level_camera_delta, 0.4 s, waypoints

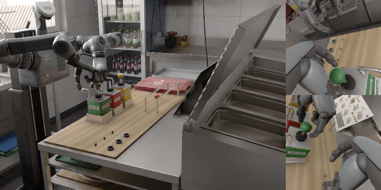R -265 408 1411, -3 100 -2, 88 3 48, 28, tips 16 16 124, 26 77 125, 6 44 75, -13 40 67. L -232 445 1560, 0 100 -1, -24 1 97, 29, tips 17 -15 124, 26 -77 125, 6 -44 73, -13 -41 65. Base. Camera 649, -1 31 95, 100 2 0

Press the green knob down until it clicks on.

R500500500500500500499t500500500i499500500m500500499r500500500 L500494500500500500501t500500500i500500500m500500501r500500502
